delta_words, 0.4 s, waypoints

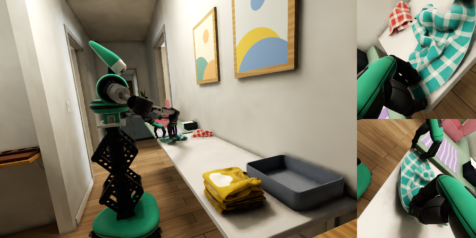R -89 340 1303, 1 100 -1, -30 1 95, 0, tips 15 41 125, 21 52 126, 5 49 126, -13 47 121, -28 49 109. L -199 382 1508, 2 100 -1, -100 2 1, 35, tips 15 -22 125, 21 -71 126, 4 -72 126, -13 -72 121, -28 -74 109. Base. Camera 408, -1 16 99, 100 9 0

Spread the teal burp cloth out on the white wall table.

R down 1t505540477i498478489m500489494r500501500l500500500 L left 1 down 7 tipaway 0 open 1t500500500i500500500m499500500r500500500l501500499 B500500500
